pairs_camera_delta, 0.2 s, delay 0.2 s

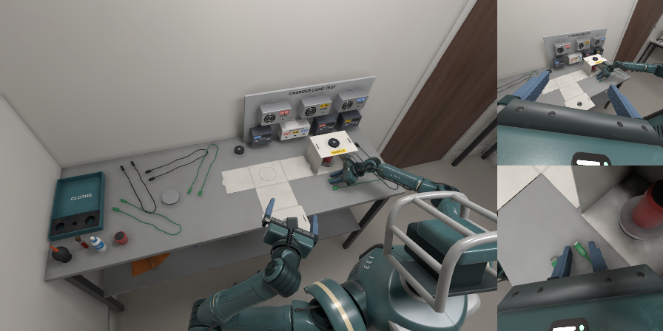R 417 67 1392, -65 34 68, 24 -76 60, 32. L 118 124 752, 23 -52 82, 93 37 -3, 110. Base. Camera 1139, 3 -61 -79

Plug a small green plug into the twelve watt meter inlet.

R: position x=+0 y=+2 z=+3 rotation rx=+0.0 ry=+0.3 rz=-0.1 grip=-32 | L: position x=+0 y=-1 z=+1 | base forward=+0 left=+0 turn_left=+0.0
